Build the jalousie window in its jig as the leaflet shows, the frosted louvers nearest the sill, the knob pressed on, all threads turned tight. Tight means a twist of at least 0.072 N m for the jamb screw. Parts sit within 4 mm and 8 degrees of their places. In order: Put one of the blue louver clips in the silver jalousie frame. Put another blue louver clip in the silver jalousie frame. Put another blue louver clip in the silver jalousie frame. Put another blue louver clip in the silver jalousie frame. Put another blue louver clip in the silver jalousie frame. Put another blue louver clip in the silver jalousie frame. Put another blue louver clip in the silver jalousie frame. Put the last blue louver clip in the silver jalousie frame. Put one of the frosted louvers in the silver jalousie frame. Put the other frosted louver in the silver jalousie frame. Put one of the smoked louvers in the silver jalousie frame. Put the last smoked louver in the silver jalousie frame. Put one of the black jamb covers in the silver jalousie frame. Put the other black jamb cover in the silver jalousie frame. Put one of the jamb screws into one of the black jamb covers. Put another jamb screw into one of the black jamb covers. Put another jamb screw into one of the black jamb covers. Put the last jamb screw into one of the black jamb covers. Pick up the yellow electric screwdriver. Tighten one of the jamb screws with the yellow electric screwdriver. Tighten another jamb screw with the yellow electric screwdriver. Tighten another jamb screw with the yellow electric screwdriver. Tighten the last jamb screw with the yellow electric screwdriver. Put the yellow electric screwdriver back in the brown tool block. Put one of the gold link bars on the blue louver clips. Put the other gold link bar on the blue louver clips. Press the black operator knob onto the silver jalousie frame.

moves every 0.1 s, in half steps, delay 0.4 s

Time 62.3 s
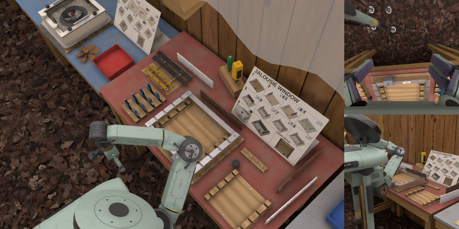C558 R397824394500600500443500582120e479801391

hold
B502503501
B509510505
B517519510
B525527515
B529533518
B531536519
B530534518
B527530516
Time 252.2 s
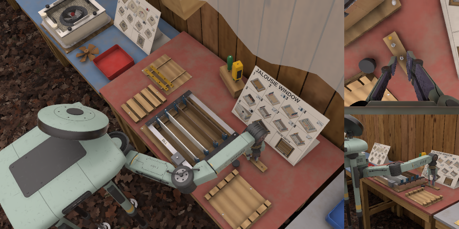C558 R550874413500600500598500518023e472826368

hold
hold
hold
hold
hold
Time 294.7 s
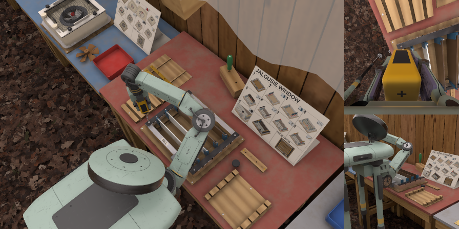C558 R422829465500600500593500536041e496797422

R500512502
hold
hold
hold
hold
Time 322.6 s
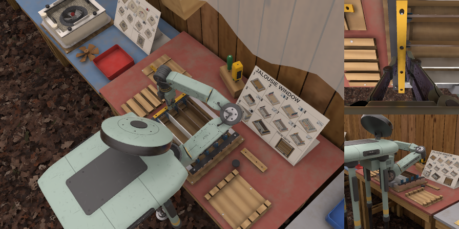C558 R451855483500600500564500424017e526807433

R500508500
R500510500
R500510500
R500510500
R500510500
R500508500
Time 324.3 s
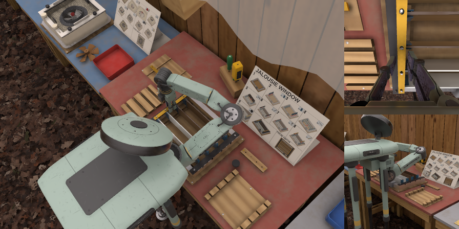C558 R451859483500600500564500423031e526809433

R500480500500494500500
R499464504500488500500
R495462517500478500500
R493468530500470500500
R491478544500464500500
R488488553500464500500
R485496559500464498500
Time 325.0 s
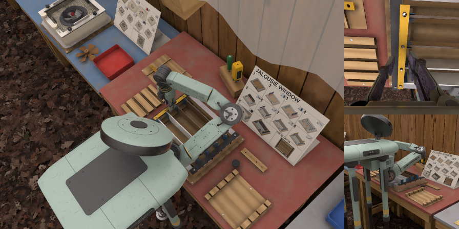C558 R451853484500600500571500429032e525807434

R484502561502464500500e472520551
R484506565502464500500e470524552
R485510569502466500500
R484512574500464500500
R482512574500462500500
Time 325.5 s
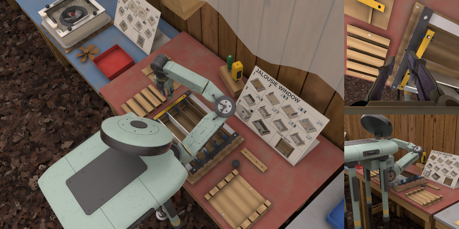C558 R448850497500600499589500454032e520809444

R481512572502464500500
R483512572502464500500
R485512571502464500500
R483512572502464500500
R483514570502464502500
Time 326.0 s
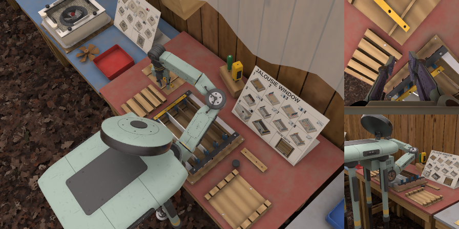C558 R443853516500600499599500486032e510815457

R485516567502464502500
R488520561504464499500
R487524555504464499500
R488532551502464500500
R491536544502466500500
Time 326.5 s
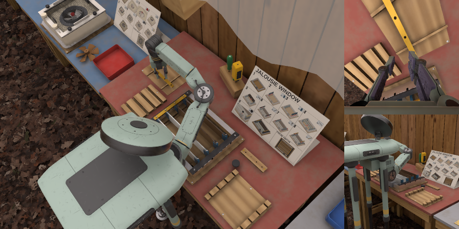C558 R439857536500600498597501523032e494819470

R493540532502468500500
R496542523502470500500
R496534513502478502500
R499526504502486500500
R500512500
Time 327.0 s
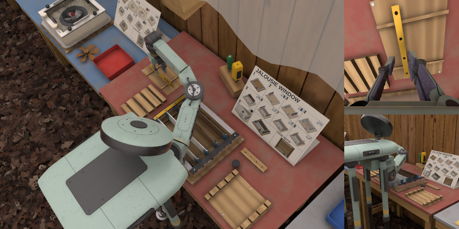C558 R436865549500600499585500553032e485824476

R500504500500498500500
hold
hold
R500514500
R500528498
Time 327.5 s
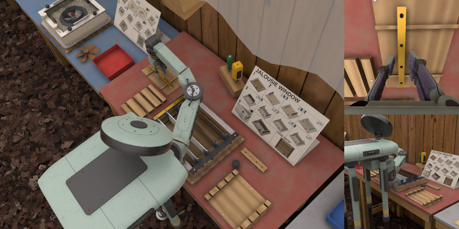C558 R435871550501600500578499563032e484827477

R500530498
R500522500
R500512500
hold
hold
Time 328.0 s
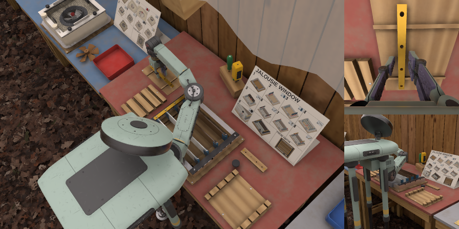C558 R435875550500600500578500563032e485829477

R500500500500500500477
hold
hold
hold
hold
hold
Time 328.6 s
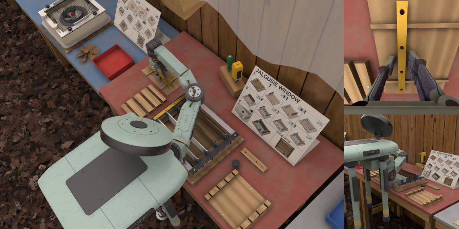C558 R435877550500600500578500563029e486830477

hold
hold
hold
hold
R500474500500496500500
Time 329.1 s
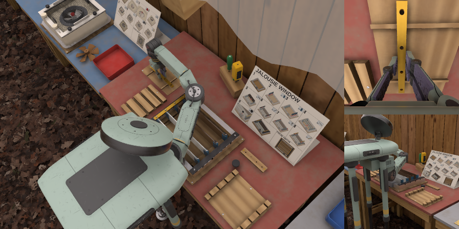C558 R435877550500600500578500563017e486830477

R502444498500490500500
R508416485500478500500
R515406469500468500500
R528416451500464500500
R537434431500464500500e562454455
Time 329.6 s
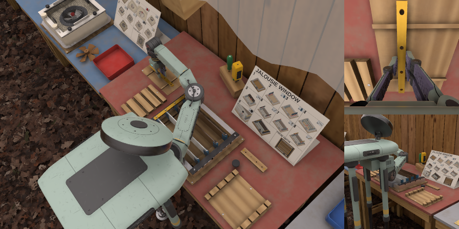C558 R435873550500600500576500564017e485829477

R545460414498466500500e580466444
R547480405498468500500
R553492402496468501500
R555496400496470501500
R553498400498470500500e577496425
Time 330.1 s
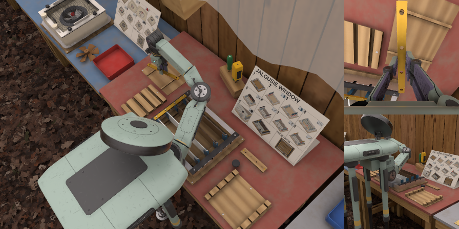C558 R442853537500600501554499584017e493818470

R551498401498470500500e568484418
R551498401496470501500e563492417
R552498398496472501500e561506417
R553498400498472500500e553494404
R553496400498470500500e549496401
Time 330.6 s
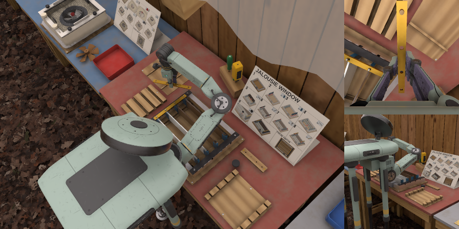C558 R457851509500600502525498597017e519815447

R553496400498470500500e542498396
R551498402498472500500e535500393
R553498400498470500500e527498382
R551498401498470500500e520502377
R553498400498472500500e509500369
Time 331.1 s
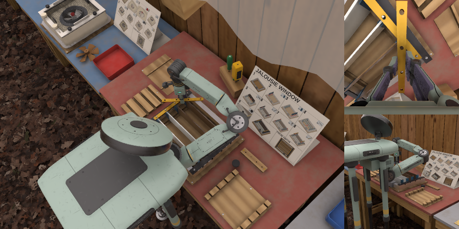C558 R471850482500600501498499600017e534814421

R553496402498472500500e498502367
R553496400498470500500e485500357
R552498398498470500500e469500349
R552500398498470500500e452500346
R553502400498470500500e441508352
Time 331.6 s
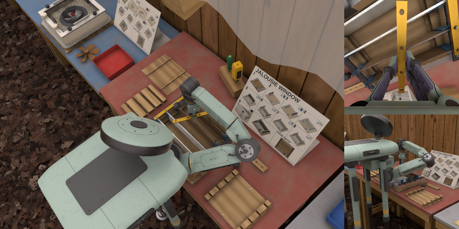C558 R485849455500600501471499596017e539815387

R546508411498472500500e434508369
R542516420498472498500e428506384
R527522445498478498500e442502420
R516526471498484500500e460496454
R507516491500492500500e480496479
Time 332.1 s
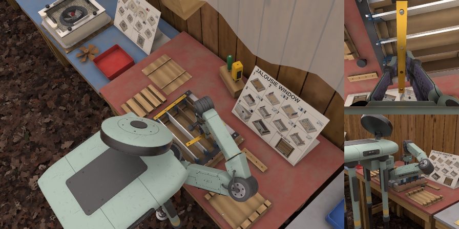C558 R499850429500600501446499584017e526817348

Re493500493
hold
hold
hold
R500500500
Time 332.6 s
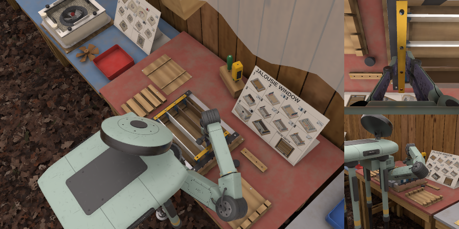C558 R503855421500600500436500577017e517817336

R500502498
R500506498
R500510500
R500510500
R502510500
R500510500
R500510500
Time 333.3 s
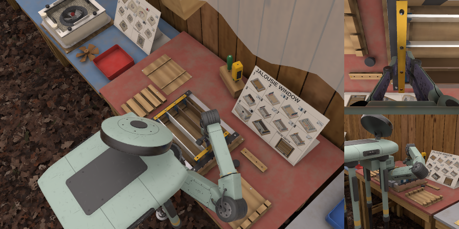C558 R503855421500600500436500577017e517818335

R500506500
hold
hold
R500500500500500500515
hold
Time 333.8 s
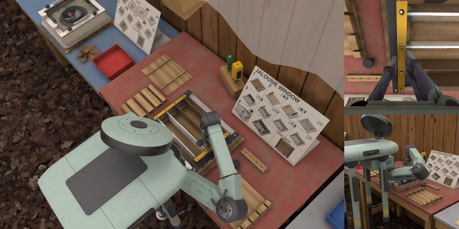C558 R503858421500600500436500577017e518820335

hold
hold
hold
hold
hold
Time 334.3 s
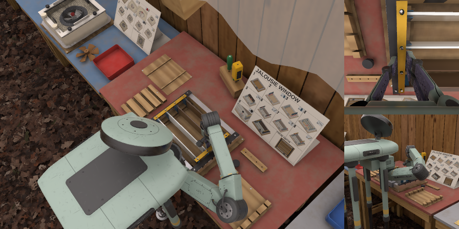C558 R503859421500600500436500577028e518820335

hold
R500482502500500500524
R505464505e497476509
R515460518e503470520
R525468528e513474530
R523480529e515480528
R518488521
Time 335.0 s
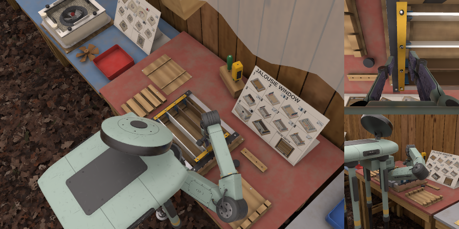C558 R503856421500600500436500577037e518819335

R510496511
hold
hold
hold
B498498500
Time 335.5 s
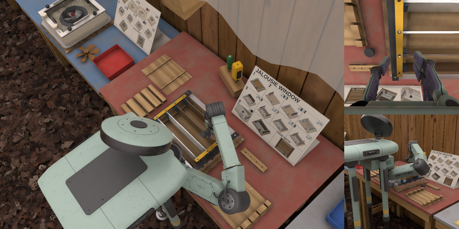C558 R508850428500600500436500577056e520813341

B495492500
B491484500
B486477500
B482470500
R500498498 B479465500
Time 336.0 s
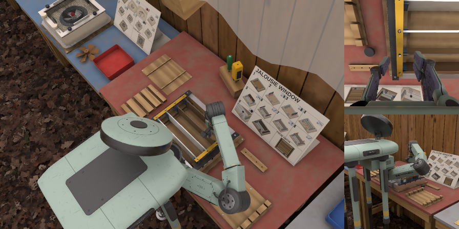C558 R508850427500600500436500577056e520813341

B478462500
B477461500
B478463500
B479466500
B482471500
